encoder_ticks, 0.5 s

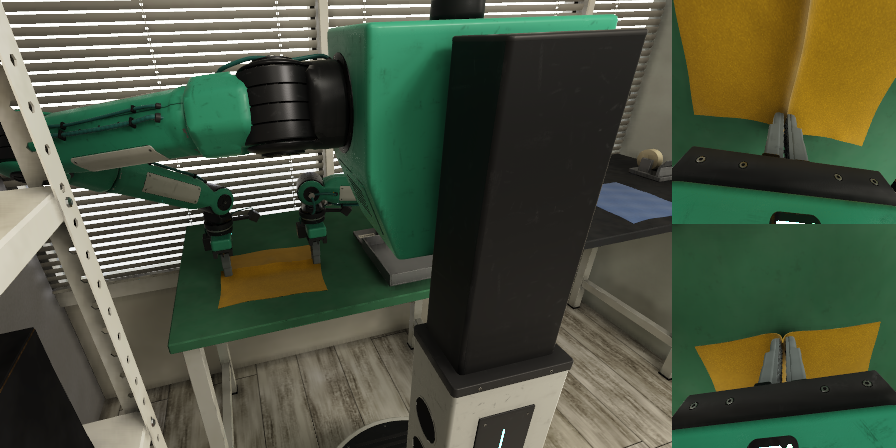R joints 46 -3 -82 85 -135 95 -8, 423 159 26, 0 -1 -100, -100 -2 0, 6. L joints 72 71 -111 113 67 -58 -38, 427 399 26, 0 0 -100, -100 -3 0, 3. Torso joints 732. Base. Camera -468 299 580, 87 -20 -45, -24 -97 -3
2574,2010,1118,3017,512,3130,1958,6,2864,2855,786,3333,2807,1386,1612,3,732,0,0,2048

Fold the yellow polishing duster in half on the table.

2588,2013,1132,3063,533,3169,1982,0,2888,2892,804,3382,2821,1347,1607,5,732,0,0,2048
